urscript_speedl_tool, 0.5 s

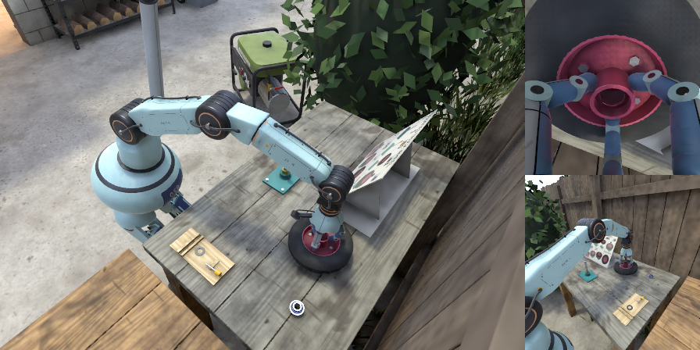R 196 857 526, 0 100 0, 53 0 85, 36, tips 0 -26 145, 22 14 145, -22 13 145. Base. Camera 1769, 1 74 67, 100 -2 0

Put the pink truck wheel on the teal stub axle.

speedl(in_tool([0.101, 0.065, -0.174, 0.00, 0.00, 0.00]), a=5)
rq_move(216)
set_thumb([0.000, 0.000, 0.000])
set_index([0.000, 0.000, 0.000])
set_middle([0.000, 0.000, 0.000])
set_base([0.000, 0.000, 0.000])
